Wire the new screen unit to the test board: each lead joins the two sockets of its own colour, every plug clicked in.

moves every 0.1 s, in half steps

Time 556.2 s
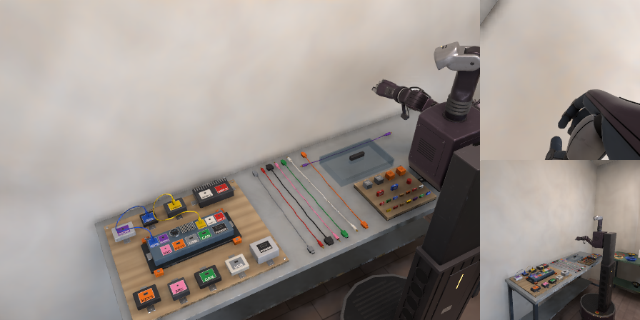C541 R632751638517538591405482525006t514526591i515552592m505536562r492534555l482534549e704769594

hold
hold
hold
R494502498497500501500
R483508494494498506500e492500504
R466514489486496517500e485496508
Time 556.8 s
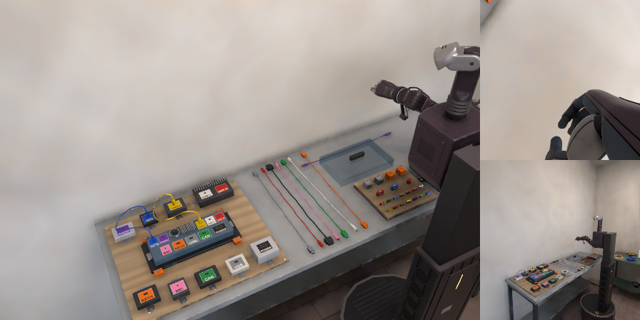C541 R630752638515541590405480525006t514526591i515552592m505536562r492534555l482534549e703769594

R447522483477494524500e477494514
R430528475467492531500e467492519
R415536464457490536500e459490523
R402538454449490540500e452486525
R394540443442492542500e445482526
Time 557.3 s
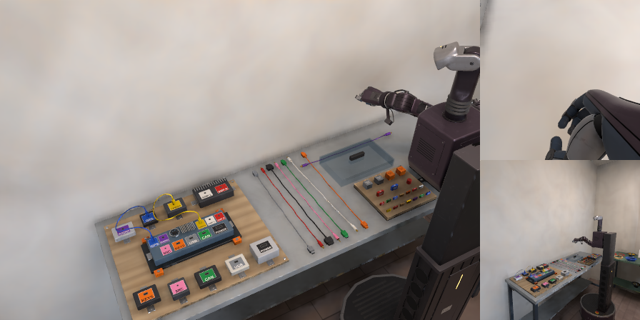C541 R610760629493569572412462529006t514526591i515552592m505536562r492534555l482534549e695767599

R391542433436496542500e440476529
R395544428431500539500e438470530
R399544423428504534500e434464529
R408544422428510529500e434458527
R419544426430516522500e436456523
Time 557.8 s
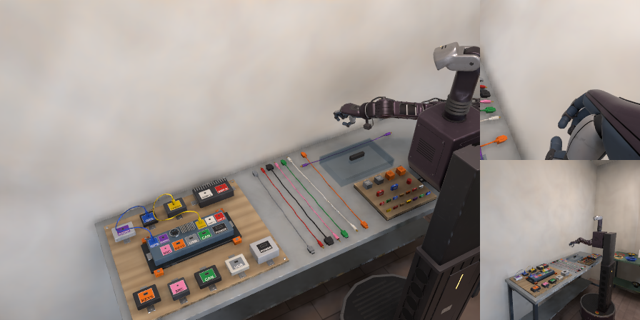C541 R585772610471592525426462556006t514526591i515552592m505536562r492534555l482534549e679760606

R432544432434522516500e438452522
R443542442439526512500e442454517
R456540454446530510500e447452514
R467534466454530506500e454452512
R476530477463530505500e460458508
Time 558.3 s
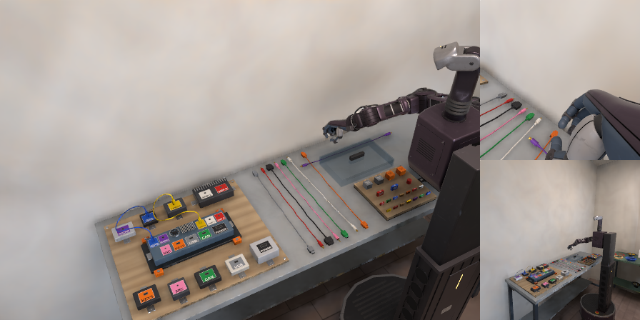C541 R572781597463592490445487583006t514526591i515552592m505536562r492534555l482534549e665749610

R482526486470528503500e468464507
R486520491479524501500e473470504
R491514495485516500500e480480502
R497510497492510499500e489490501
Re497494501
